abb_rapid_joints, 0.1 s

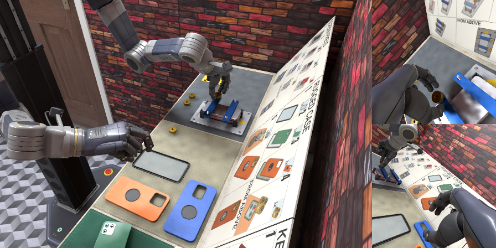R joints 55 -6 -33 117 57 -77 -61, 436 -140 143, 39 35 -85, 63 56 53, 37, tips 15 20 125, 24 73 125, 6 73 125, -10 40 66, -21 39 59. L joints 18 27 -35 89 -23 -109 81, 496 265 69, 0 0 -100, -26 -96 0, 34, tips 15 -22 124, 23 -71 125, 6 -71 125, -10 -40 66, -21 -39 59. Torso joints 608. Base. Camera 755 -508 635, -34 67 -66, 91 42 -3
T_ROB_R: MoveAbsJ [55.3,-6.3,-32.7,116.5,57.3,-76.9,-60.9], vmax, fine, tool0;
T_ROB_R: g_MoveTo 37.4;
T_ROB_R: Set_thumb [15.2,20.2,124.7];
T_ROB_R: Set_index [23.7,72.7,125.2];
T_ROB_R: Set_middle [6.0,72.6,125.2];
T_ROB_R: Set_ring [-9.7,40.1,66.3];
T_ROB_R: Set_little [-21.0,38.7,59.4];
T_ROB_L: MoveAbsJ [18.1,27.2,-35.2,88.5,-23.0,-108.6,81.0], vmax, fine, tool0;
T_ROB_L: g_MoveTo 34.2;
T_ROB_L: Set_thumb [14.7,-22.1,124.1];
T_ROB_L: Set_index [23.4,-71.4,125.0];
T_ROB_L: Set_middle [6.1,-71.3,125.0];
T_ROB_L: Set_ring [-10.1,-40.3,66.0];
T_ROB_L: Set_little [-21.1,-38.7,59.4];
Set_torso [608.3];
Set_base [0.0,0.0,0.0];

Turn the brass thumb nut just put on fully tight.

T_ROB_R: g_MoveTo 37.1;
T_ROB_R: Set_thumb [15.3,20.3,124.7];
T_ROB_R: Set_ring [-9.8,40.9,66.0];
T_ROB_R: Set_little [-20.7,38.8,59.4];
T_ROB_L: MoveAbsJ [18.0,27.3,-35.2,88.4,-22.9,-108.7,80.9], vmax, fine, tool0;
T_ROB_L: g_MoveTo 30.8;
T_ROB_L: Set_thumb [14.7,-25.1,124.0];
T_ROB_L: Set_index [23.4,-68.4,125.0];
T_ROB_L: Set_middle [6.1,-67.3,125.0];
T_ROB_L: Set_ring [-10.1,-40.3,66.2];
T_ROB_L: Set_little [-20.8,-38.7,59.3];
